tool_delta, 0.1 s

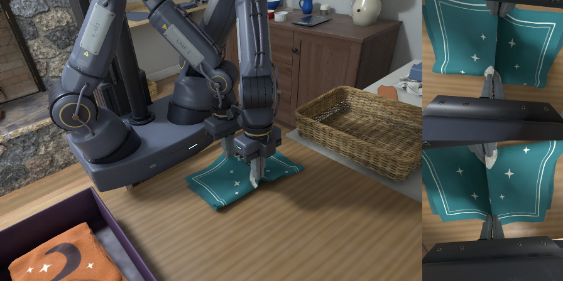R -1 513 701, 0 100 0, -82 0 -57, 2. L 69 514 602, 0 100 -1, 82 1 57, 2. Base. Camera 558, -6 55 83, 100 10 0

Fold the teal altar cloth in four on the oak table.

R500500494500500500499 L500500494500500500501
